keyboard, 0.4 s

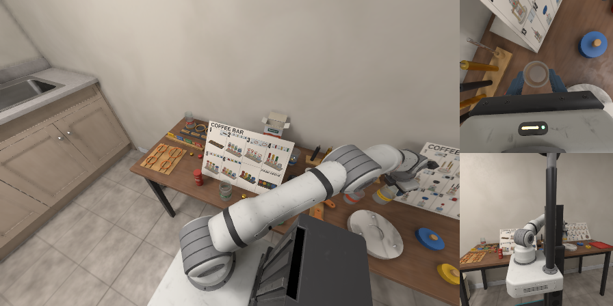R 724 633 381, 47 88 6, 12 0 -99, 51. Base. Head -66 47. Camera 757, 0 73 68, 100 0 0

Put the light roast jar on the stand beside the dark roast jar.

> a15 r88 s5 x10
